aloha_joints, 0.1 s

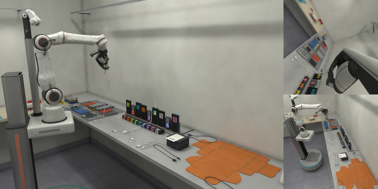R joints -13 -11 106 -114 -77 89, 495 249 1288, 45 14 -88, -26 97 2, 0, tips 24 56 155, 26 74 157, 10 64 90, -14 61 80, -31 60 72. Torso joints 577. Base. Camera 106 -1651 1538, 34 91 -24, 94 -35 -1
[-0.230, -0.197, 1.855, -1.997, -1.346, 1.546, 0.00, 0.024, 0.056, 0.155, 0.026, 0.074, 0.157, 0.010, 0.064, 0.090, -0.014, 0.061, 0.080, -0.031, 0.060, 0.072, 0.577, 0.000, 0.000, 0.000]

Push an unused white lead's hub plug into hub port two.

[-0.351, -0.222, 1.907, -2.048, -1.241, 1.528, 0.00, 0.025, 0.066, 0.150, 0.028, 0.065, 0.152, 0.010, 0.064, 0.090, -0.014, 0.061, 0.079, -0.031, 0.060, 0.072, 0.577, 0.000, 0.000, 0.000]
